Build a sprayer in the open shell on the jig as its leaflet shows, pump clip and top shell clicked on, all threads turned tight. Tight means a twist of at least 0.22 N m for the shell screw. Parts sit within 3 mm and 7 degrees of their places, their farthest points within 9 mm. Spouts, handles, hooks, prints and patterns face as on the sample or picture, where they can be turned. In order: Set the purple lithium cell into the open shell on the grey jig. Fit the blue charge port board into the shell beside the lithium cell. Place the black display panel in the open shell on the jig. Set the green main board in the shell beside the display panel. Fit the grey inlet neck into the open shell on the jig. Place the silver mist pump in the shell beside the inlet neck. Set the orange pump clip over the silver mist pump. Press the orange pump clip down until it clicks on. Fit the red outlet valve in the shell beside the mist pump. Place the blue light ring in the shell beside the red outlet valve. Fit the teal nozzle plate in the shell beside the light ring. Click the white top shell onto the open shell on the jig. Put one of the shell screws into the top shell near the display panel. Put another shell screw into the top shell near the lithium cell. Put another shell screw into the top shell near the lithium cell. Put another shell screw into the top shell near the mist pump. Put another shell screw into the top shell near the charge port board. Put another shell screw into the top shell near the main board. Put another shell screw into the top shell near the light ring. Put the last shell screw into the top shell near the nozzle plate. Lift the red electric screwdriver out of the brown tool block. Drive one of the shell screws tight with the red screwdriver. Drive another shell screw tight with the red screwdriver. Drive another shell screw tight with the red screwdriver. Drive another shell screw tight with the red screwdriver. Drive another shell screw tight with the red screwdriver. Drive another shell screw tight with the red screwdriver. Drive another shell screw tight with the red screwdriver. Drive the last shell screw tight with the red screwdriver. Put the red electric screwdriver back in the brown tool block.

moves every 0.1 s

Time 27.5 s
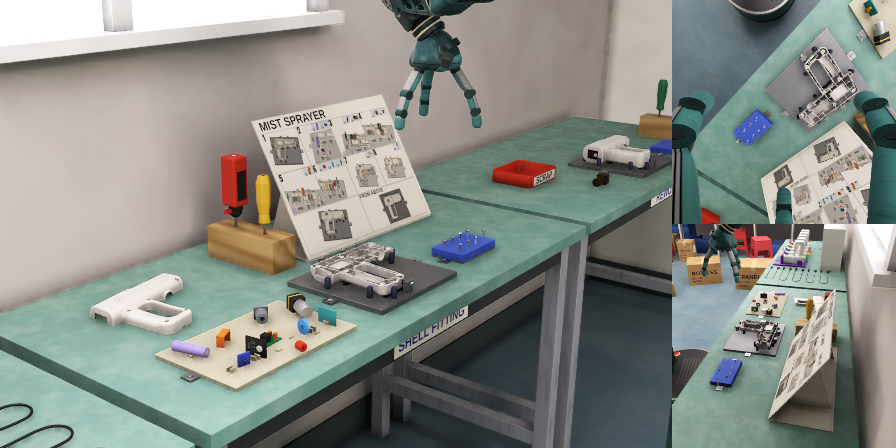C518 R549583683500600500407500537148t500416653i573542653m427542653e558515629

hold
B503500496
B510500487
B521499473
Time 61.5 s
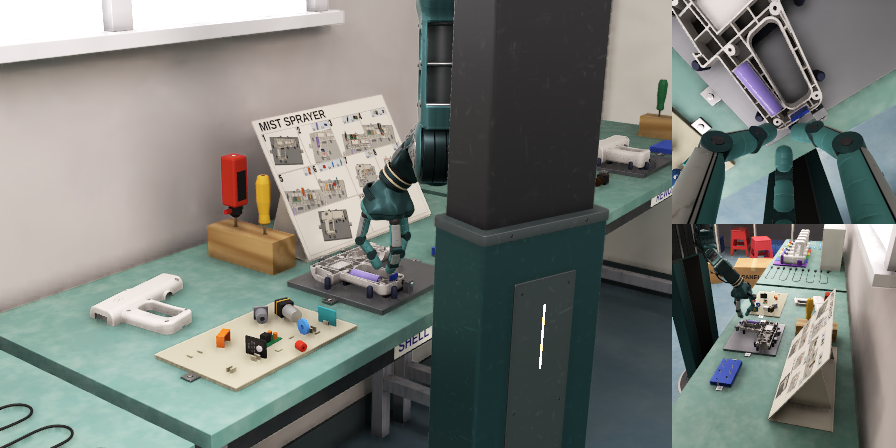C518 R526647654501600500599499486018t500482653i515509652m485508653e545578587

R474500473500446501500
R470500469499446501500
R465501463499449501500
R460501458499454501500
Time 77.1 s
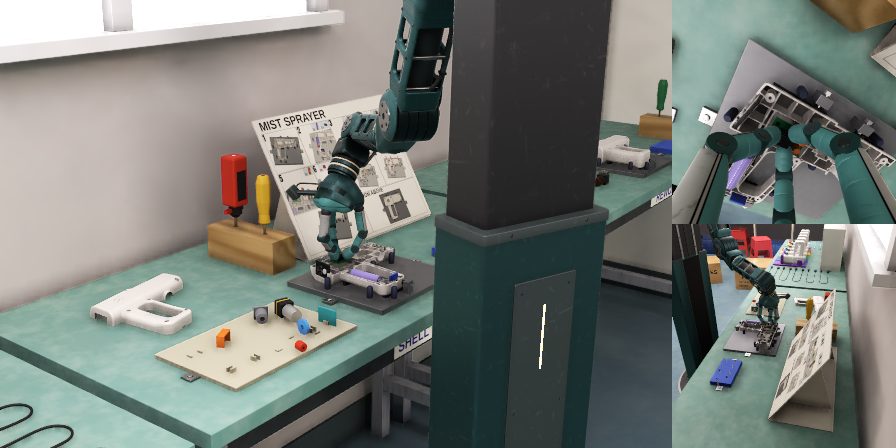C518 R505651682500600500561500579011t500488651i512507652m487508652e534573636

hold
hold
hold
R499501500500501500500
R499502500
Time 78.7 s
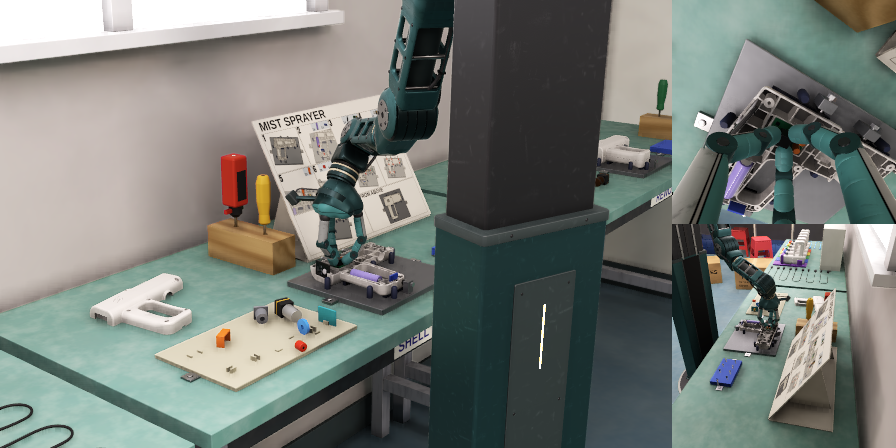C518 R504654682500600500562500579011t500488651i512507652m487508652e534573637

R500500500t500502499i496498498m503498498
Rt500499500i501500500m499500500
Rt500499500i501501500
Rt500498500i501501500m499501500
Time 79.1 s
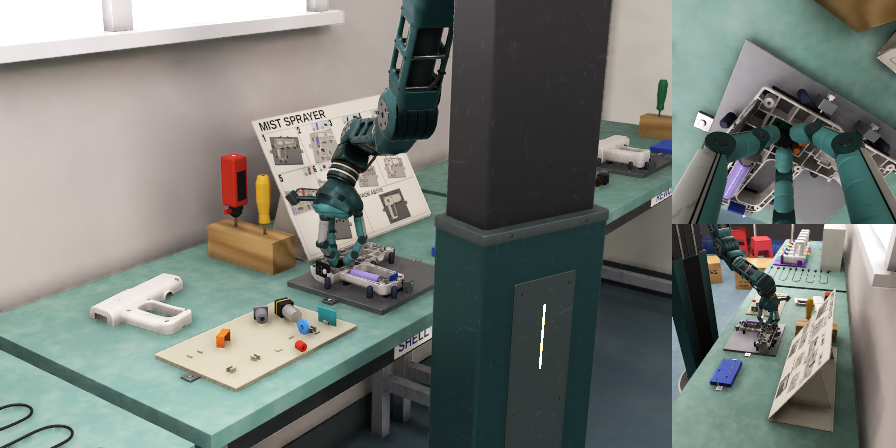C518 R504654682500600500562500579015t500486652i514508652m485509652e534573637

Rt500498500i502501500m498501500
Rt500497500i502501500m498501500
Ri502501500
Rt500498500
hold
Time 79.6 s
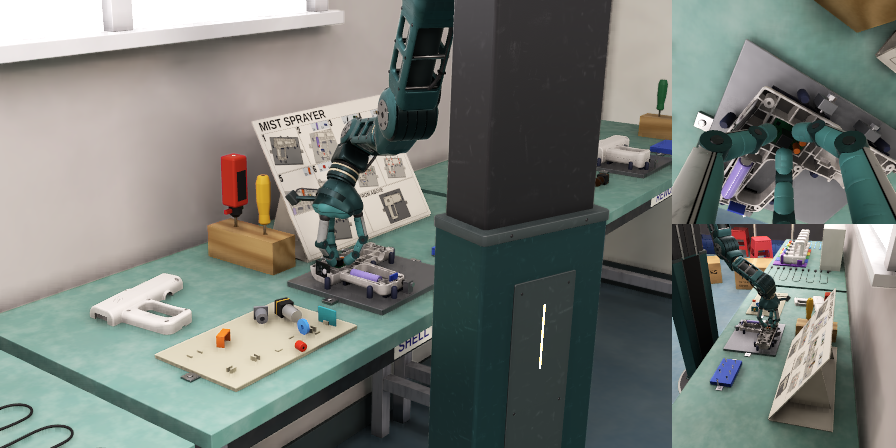C518 R504654682500600500562500579020t500482652i516509652m483510652e534573637

R500499500t500499500
R500495500
R500490500t500499500
R500485500t500498500i501500500
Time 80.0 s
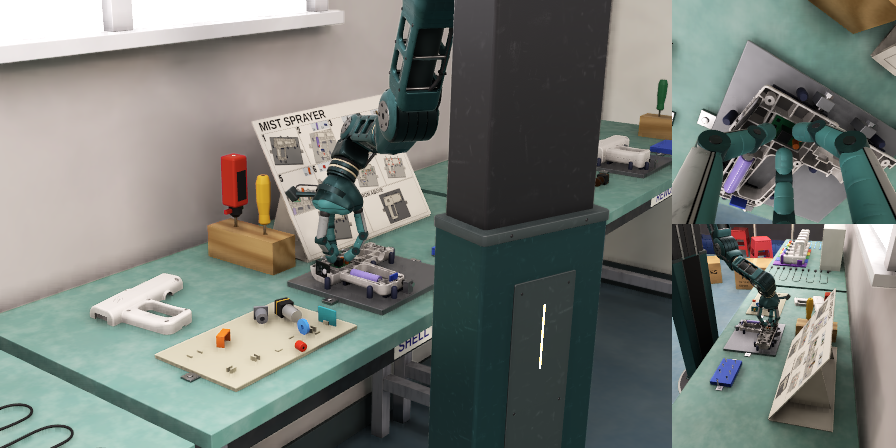C518 R504651682500600500562500579021t500481652i516510652m483510652e534573636

R500483500
R500488499m499500500
hold
hold
R500500501
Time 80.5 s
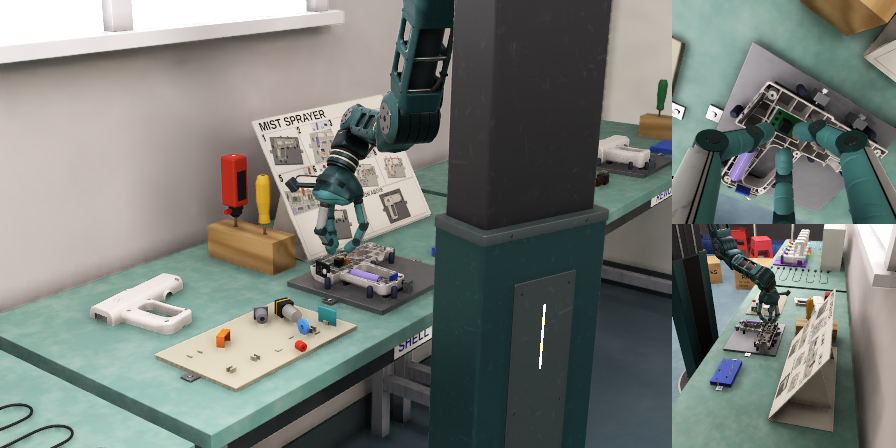C518 R504647681500600500562500579023t500480652i517510652m483510652e535574634

hold
hold
R499499497505482502500t500493500i506503500m494503500
R497498493510464503500i507504500m493504500
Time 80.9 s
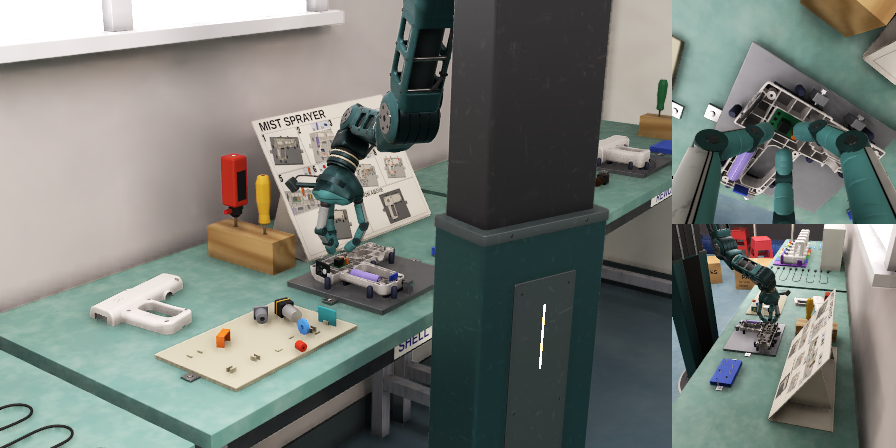C518 R504647681499600502555498583026t500478652i518511652m481511652e535574634

R495497490513454503500
R495497490515454501500
R495498490516453500500
R494498489516452497500
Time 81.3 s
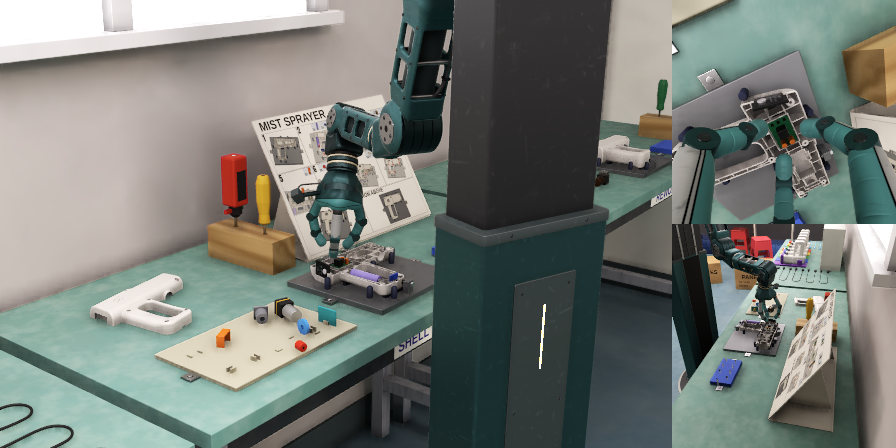C518 R502646678489597519494480598038t500473652i524514652m476514652e535577625

R493497489513450494500
R492497488511449491500
R491498487507448488500
R490499486504448486500
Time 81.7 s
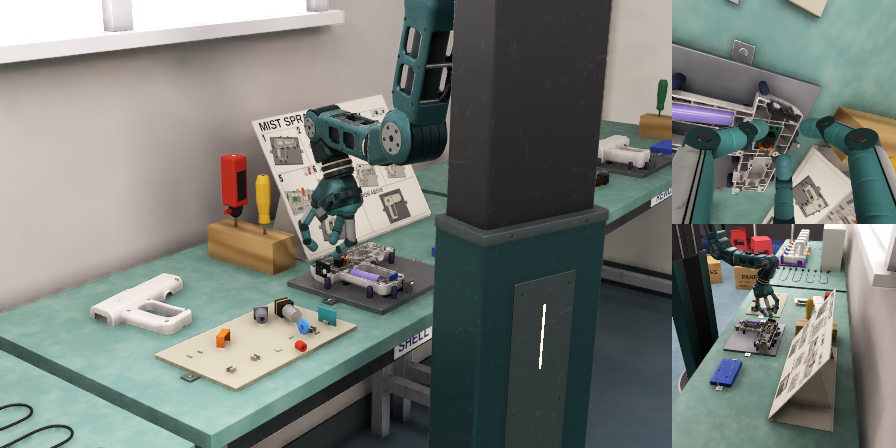C518 R499645673483595525430471565039t500473652i524514652m476514652e535578617

R489499486500449485500
R488499484497451485500
R486498481495451486500
R484499477494451488500
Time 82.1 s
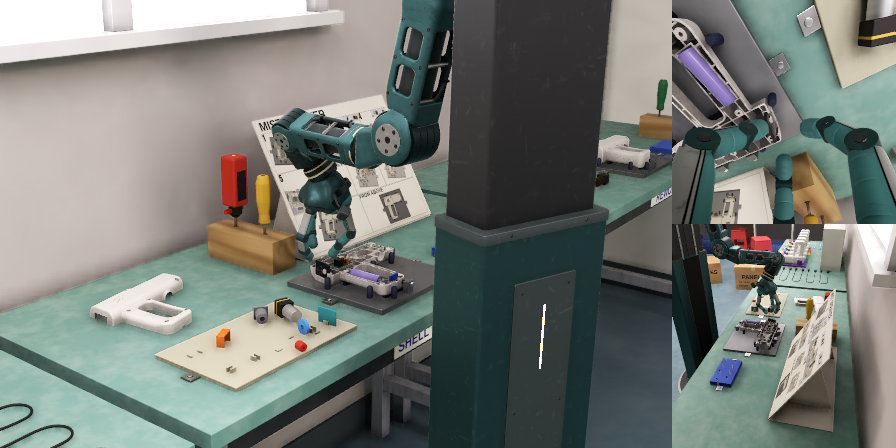C518 R494644666490599512401489502039t500473652i524514652m476514652e532578616

R479500469494451489500
R474500460494453491500
R469501453495463494500
R466502449497475497500
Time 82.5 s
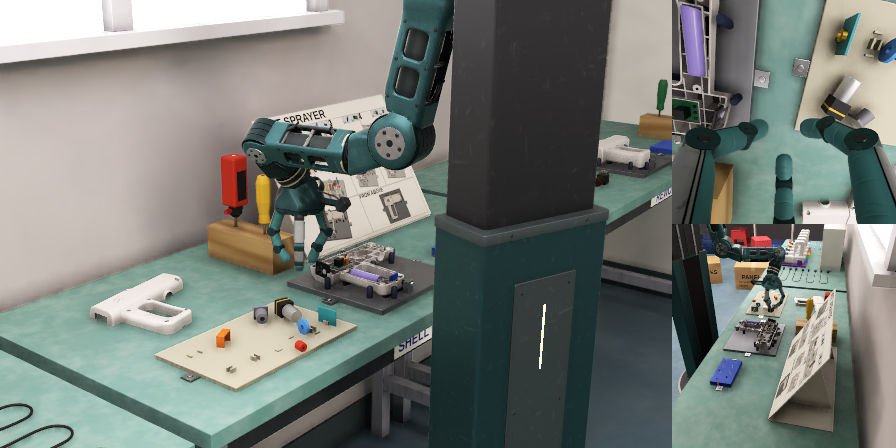C518 R485644650499600501418500442039t500473652i524514652m476514652e530578612

R467505450499487499500
R470508454499495500500
R477511464
R484510476
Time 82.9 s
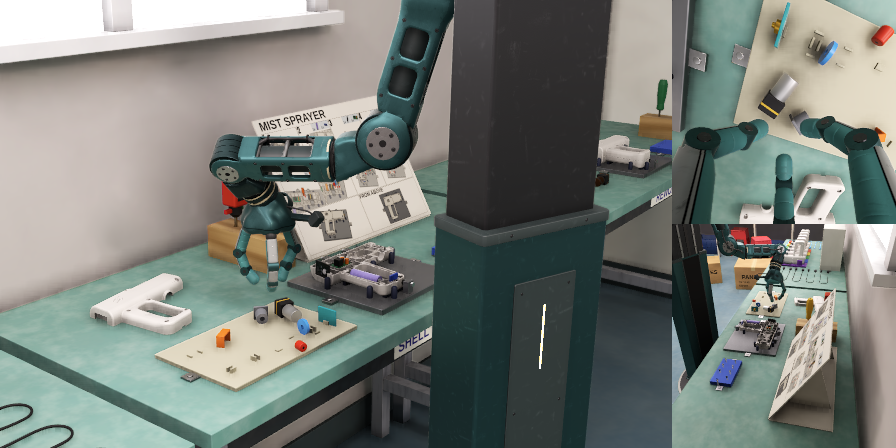C518 R473647632501600500426501433039t500473652i524514652m476514652e524577608

R492507488
hold
hold
hold
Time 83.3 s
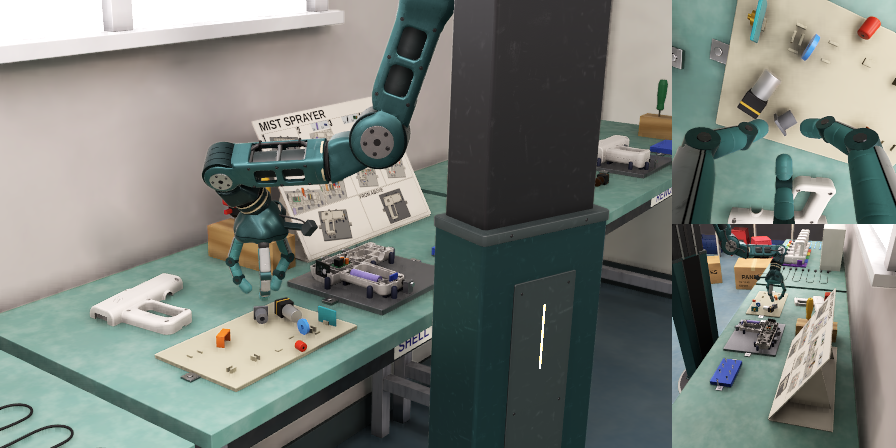C518 R471649628500600500426500433039t500473652i524514652m476514652e522577608

hold
R499508500t500501500i498499500m502499500
R498516499500501500500t500502500i497498499m504498499
R498519499t500501500i499499500m501499500
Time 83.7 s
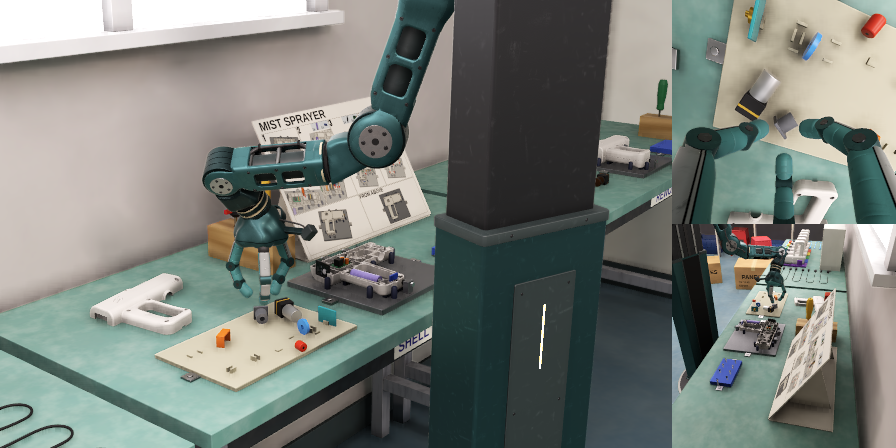C518 R471652628500600500425500433036t500474652i523513652m477513652e521576608

R499517500500501500500t500502500i497498499m503498499
R500514500t500506498i492495497m508495497
R500510500t500501500i499499500m501499500
R500505500t500498501i503502501m497502501
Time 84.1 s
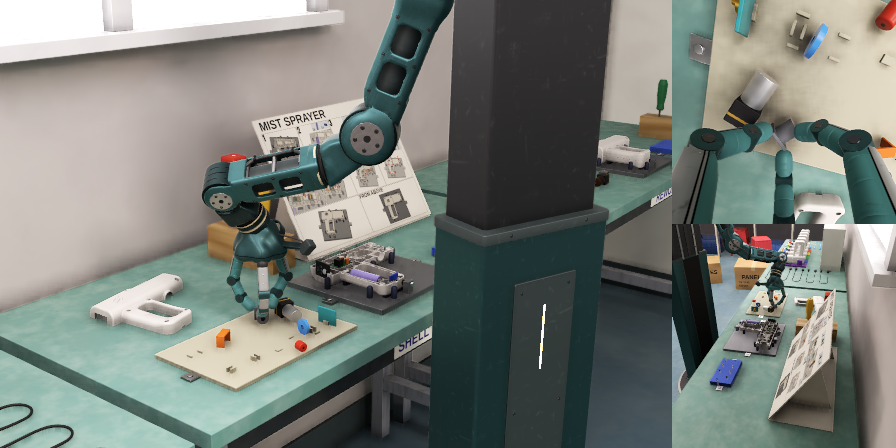C518 R471658628500600500425500434026t500478651i518510650m482510650e518575608

R501503500t500496502i505503503m495503503
Ri506503503m497502501
Rt500499500
hold
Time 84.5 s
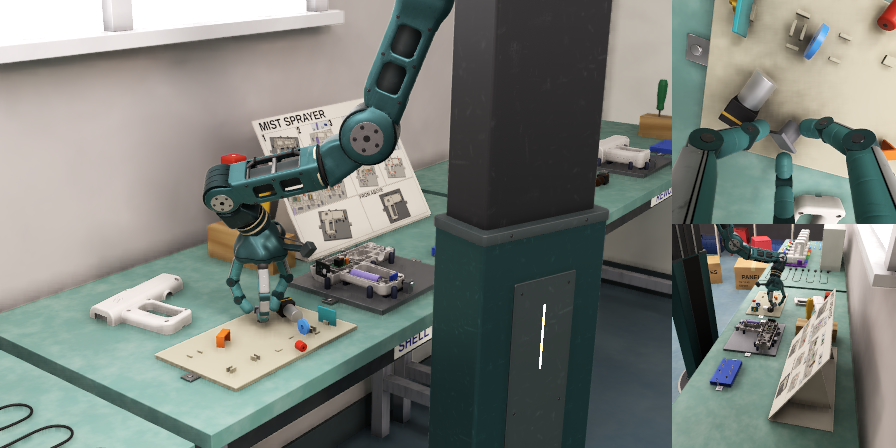C518 R471659628500600500425500434036t500474653i523514653m477513652e518575608

Ri499500500
Ri499499499
hold
hold
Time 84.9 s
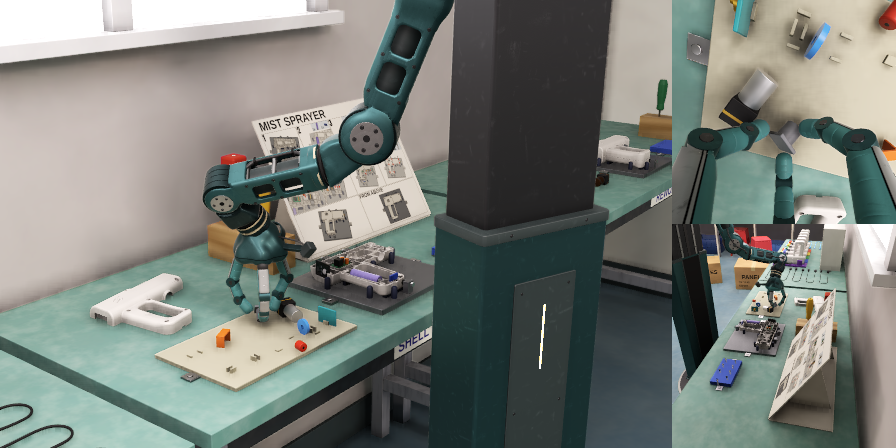C518 R471659628500600500425500434036t500474652i523513652m477513652e518575608

hold
hold
hold
Rt500501500m501500500
Rt500504500i496498500m504498500
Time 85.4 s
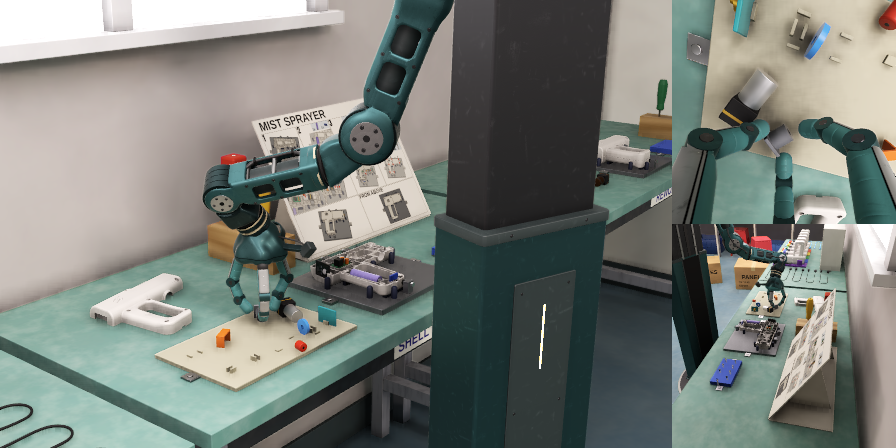C518 R471659628500600500425500434035t500474652i522513652m477513652e518575608

Rt500504500
Rt500504500i496498500m504498500
Rt500501500m501500500
Rt500503499i497498499m505497498
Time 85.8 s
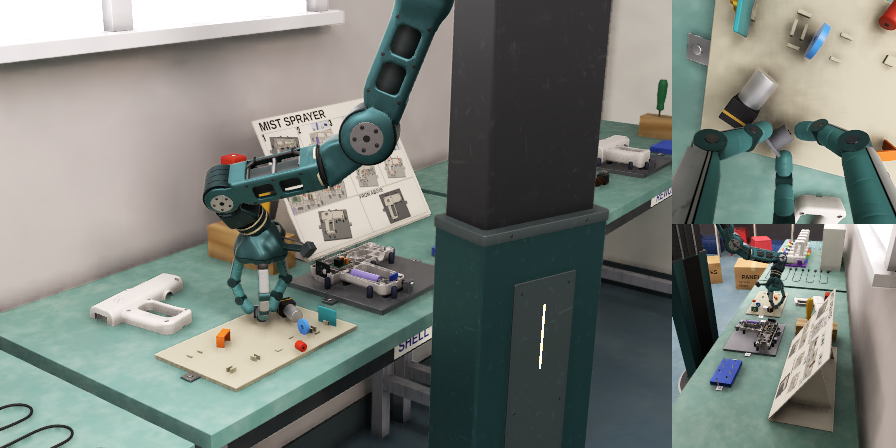C518 R471659628500600500425500434028t500477653i518511652m480512653e518575608

Rt500506497i493496496m509495495
Rt500508497i492495496m510494495
Rt500509497i493496497m510494496
R500495500t500508497
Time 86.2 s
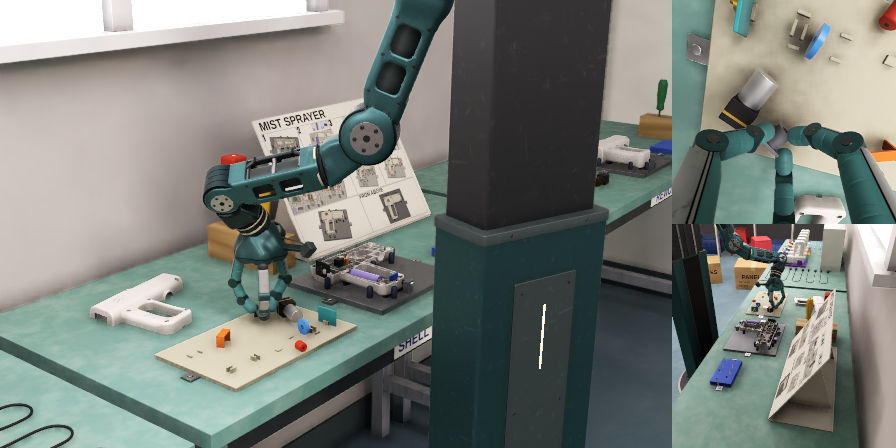C518 R471659628500600500425500434017t500481652i511506649m484509651e518575608

R500489500t500505498i500500501m505497498
R503479503500499500500t500501500m502499500
R506469508500496500500t500501500i500500501m501499500
R514470517499494499500t500495502i505503503m494503503
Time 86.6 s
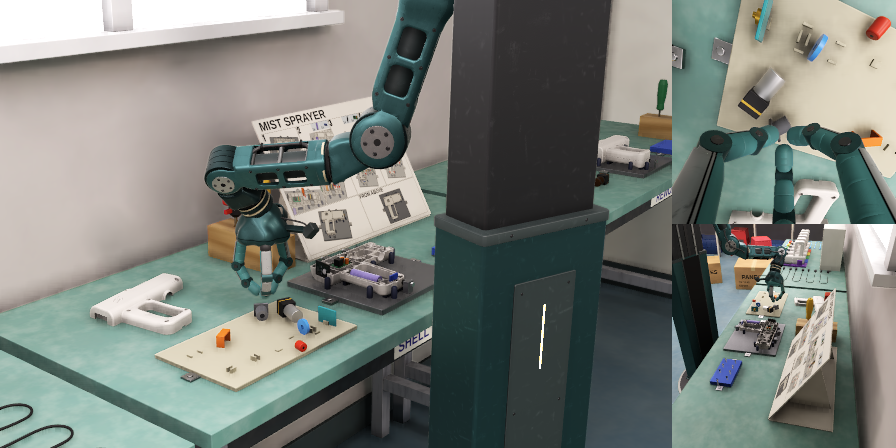C518 R472649630500600500427500431010t500485650i511506650m489506649e522577608

R512484515499495499500t500496502
R507496508t500497502i505503502m495503503
hold
hold
